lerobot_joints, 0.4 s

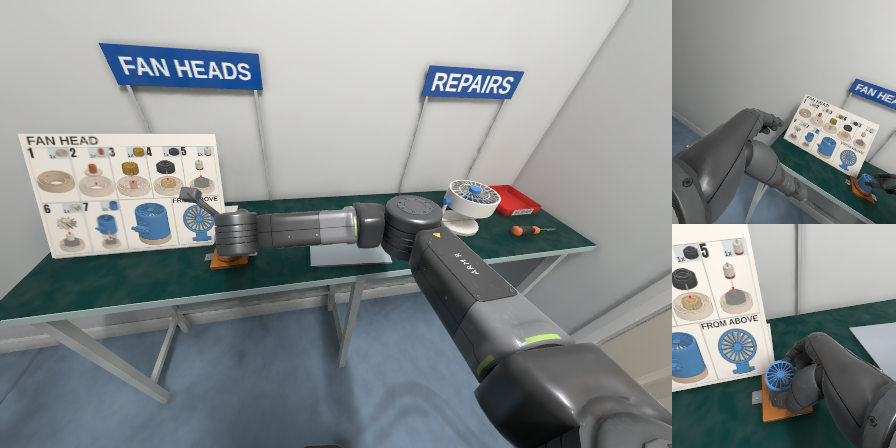R joints 93 17 -90 91 -148 75 -44, 643 24 75, 41 50 -76, 77 -64 0, 30, tips 14 15 124, 14 77 125, 6 45 63, -10 42 56, -22 42 51. L joints 14 49 61 126 82 -88 56, 380 437 284, 58 -64 -50, -80 -56 -22, 96, tips 15 12 123, 21 -106 124, 4 -106 125, -13 -107 122, -28 -104 102. Torso joints 189. Base. Head -25 32. Camera 152 -35 483, 68 -36 -64, -41 -91 7
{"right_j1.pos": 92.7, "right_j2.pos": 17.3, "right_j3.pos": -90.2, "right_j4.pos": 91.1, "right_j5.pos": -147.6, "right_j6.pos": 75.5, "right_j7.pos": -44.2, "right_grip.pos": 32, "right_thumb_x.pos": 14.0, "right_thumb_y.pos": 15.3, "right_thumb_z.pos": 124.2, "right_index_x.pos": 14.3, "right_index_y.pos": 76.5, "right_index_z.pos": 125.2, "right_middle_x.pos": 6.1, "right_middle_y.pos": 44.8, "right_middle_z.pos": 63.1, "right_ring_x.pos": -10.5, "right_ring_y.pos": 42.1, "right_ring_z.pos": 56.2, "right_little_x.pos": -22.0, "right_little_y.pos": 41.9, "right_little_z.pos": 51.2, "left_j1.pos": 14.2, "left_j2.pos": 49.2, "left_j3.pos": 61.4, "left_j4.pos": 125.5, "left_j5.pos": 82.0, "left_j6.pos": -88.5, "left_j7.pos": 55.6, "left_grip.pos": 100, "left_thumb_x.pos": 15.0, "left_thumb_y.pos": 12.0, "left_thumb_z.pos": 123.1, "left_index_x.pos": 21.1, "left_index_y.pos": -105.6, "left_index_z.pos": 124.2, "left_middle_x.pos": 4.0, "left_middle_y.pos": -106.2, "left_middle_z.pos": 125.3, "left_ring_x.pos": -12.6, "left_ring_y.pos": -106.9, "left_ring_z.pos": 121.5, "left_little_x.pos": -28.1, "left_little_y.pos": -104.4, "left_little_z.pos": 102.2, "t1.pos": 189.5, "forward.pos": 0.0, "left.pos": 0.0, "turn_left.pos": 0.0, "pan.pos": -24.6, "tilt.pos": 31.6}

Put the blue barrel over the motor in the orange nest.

{"right_j1.pos": 92.5, "right_j2.pos": 17.3, "right_j3.pos": -90.3, "right_j4.pos": 91.0, "right_j5.pos": -147.6, "right_j6.pos": 75.3, "right_j7.pos": -44.2, "right_grip.pos": 34, "right_thumb_x.pos": 14.3, "right_thumb_y.pos": 13.4, "right_thumb_z.pos": 124.0, "right_index_x.pos": 14.6, "right_index_y.pos": 78.8, "right_index_z.pos": 125.2, "right_middle_x.pos": 6.1, "right_middle_y.pos": 44.8, "right_middle_z.pos": 63.0, "right_ring_x.pos": -10.6, "right_ring_y.pos": 42.3, "right_ring_z.pos": 55.9, "right_little_x.pos": -21.6, "right_little_y.pos": 41.9, "right_little_z.pos": 51.3, "left_j1.pos": 14.2, "left_j2.pos": 49.2, "left_j3.pos": 61.3, "left_j4.pos": 125.4, "left_j5.pos": 81.9, "left_j6.pos": -88.4, "left_j7.pos": 55.5, "left_grip.pos": 100, "left_thumb_x.pos": 15.0, "left_thumb_y.pos": 11.9, "left_thumb_z.pos": 123.1, "left_index_x.pos": 21.1, "left_index_y.pos": -105.6, "left_index_z.pos": 124.2, "left_middle_x.pos": 4.0, "left_middle_y.pos": -106.2, "left_middle_z.pos": 125.3, "left_ring_x.pos": -12.6, "left_ring_y.pos": -106.9, "left_ring_z.pos": 121.5, "left_little_x.pos": -28.1, "left_little_y.pos": -104.4, "left_little_z.pos": 102.2, "t1.pos": 189.4, "forward.pos": 0.0, "left.pos": -0.1, "turn_left.pos": 0.0, "pan.pos": -24.6, "tilt.pos": 31.7}
